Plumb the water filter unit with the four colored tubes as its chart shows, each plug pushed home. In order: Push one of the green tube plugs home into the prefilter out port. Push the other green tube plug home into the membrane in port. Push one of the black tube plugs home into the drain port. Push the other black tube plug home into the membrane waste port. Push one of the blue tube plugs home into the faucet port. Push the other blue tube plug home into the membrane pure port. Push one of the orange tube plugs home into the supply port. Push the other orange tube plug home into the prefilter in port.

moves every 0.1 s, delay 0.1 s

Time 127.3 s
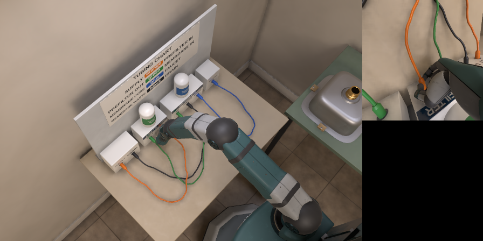C566 R482868405498564577455568442002t519534607i519557609m506545563e531742347

R490494513
R490494513t502525481i507469474
R489494514501500501500
R489494512
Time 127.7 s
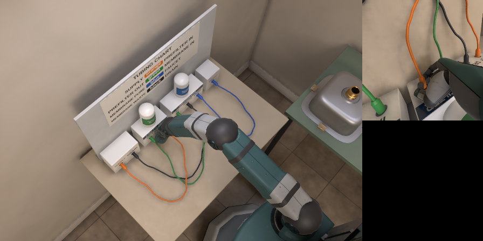C566 R481868407499564576456568442000t522536604i519558609m506545563e531744348

Rt499521487
hold
hold
R495496503500501501500t499510496i503481489
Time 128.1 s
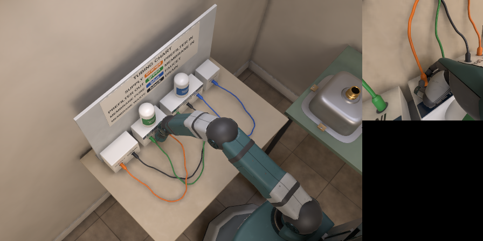C566 R481868409498564577456568442000t523539601i519558610m506545563e531745348

R498499501t500500499i500499500
R500500501500501500500t500498501i500502500
R501500501t500497500i499505499
R502500500t497489502i499511498m500499503
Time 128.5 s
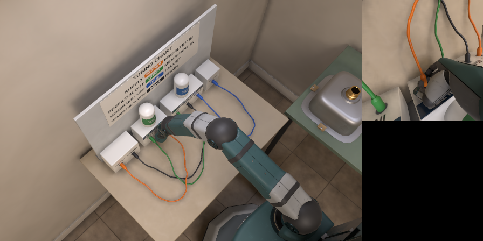C566 R481868408498564577456568442000t524537602i519560611m506545563e531744348

R502499498500500500500t495476507i497524497m500499507
R506497493t492475508i497520499m500498508
R509495488t495486504i498511500m500499507
R508491484500499500500t497497500i500501500m500500505
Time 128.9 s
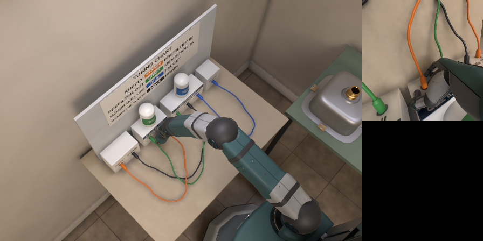C566 R482867406498564577456568442033t518514609i516581609m506543570e531743348

R504485482i500498500
R505479478499502503500
R507476476499507505500
R509477480499511508500
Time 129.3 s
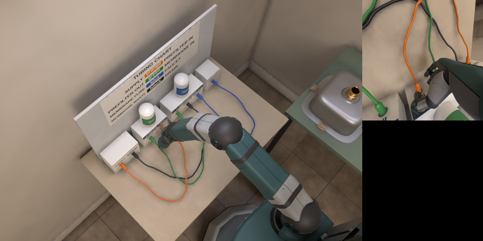C566 R485860397498564577453567442032t516514608i516580609m506544574e532734344

R510480486499513509500
R511482489498514509500t499500500
R511483490498514509500
R511483489498514509500
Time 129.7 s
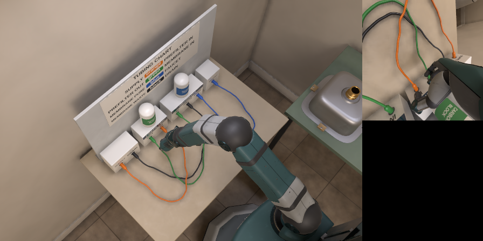C566 R489852391504566575435559452032t516514608i516580609m506544574e536723339

R511483490498514510500
R511484490498513509500
R510485491497511508500
R507489494498509507500
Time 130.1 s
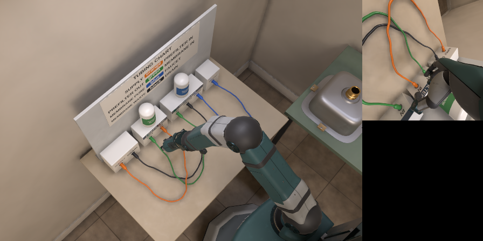C566 R494845386509569572419547465032t515514608i516580609m506544574e540715335

R505492496499506505500
R503496498499503502500
hold
hold
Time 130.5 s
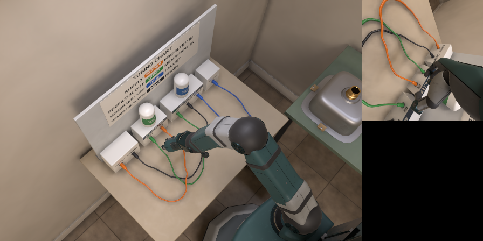C566 R496842384510571570414541471032t515514608i516580609m506544574e543711333

hold
hold
hold
hold
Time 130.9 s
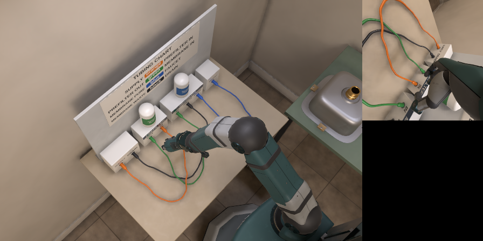C566 R496842384510571570414541471032t515514608i516580609m506544574e543711333

hold
hold
hold
hold
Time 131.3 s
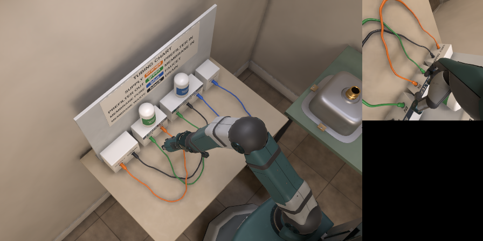C566 R496842384510571570414541471032t515514608i516580609m506544574e543711333

done
